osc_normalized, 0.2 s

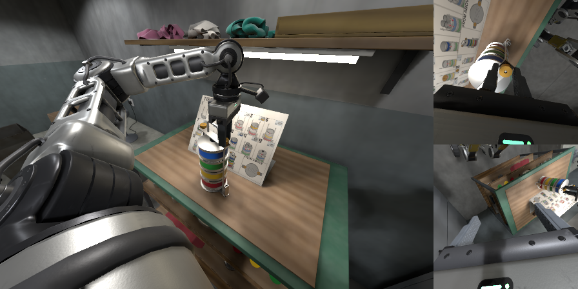R 222 -260 1267, 11 52 -85, -13 85 50, 110. L 353 319 1117, 0 0 -100, -91 -41 0, 29. Base. Head 49 35. Camera 98 66 1353, 54 61 -58, 75 -66 0

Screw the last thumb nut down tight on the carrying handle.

[0.000, 0.000, 0.000, 0.000, 0.000, 0.000, -1.00, -0.001, -0.001, 0.001, 0.001, 0.001, 0.615, 0.47, 0.000, 0.000, 0.000, 0.000, 0.000]
